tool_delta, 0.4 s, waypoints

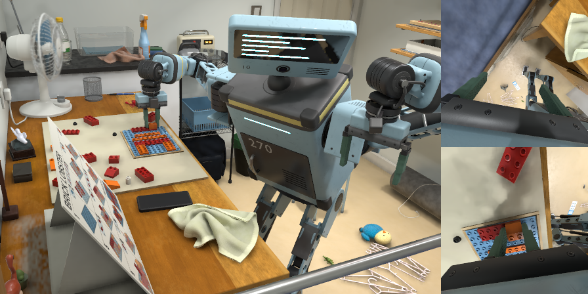R -237 606 1486, 0 100 0, 92 0 39, 31. L 349 418 812, 0 100 0, -76 0 65, 110. Base. Camera 645, 2 42 91, 100 -5 0

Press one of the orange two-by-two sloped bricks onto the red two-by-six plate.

R501498501500500500469 L500501500500500500500 B500500500
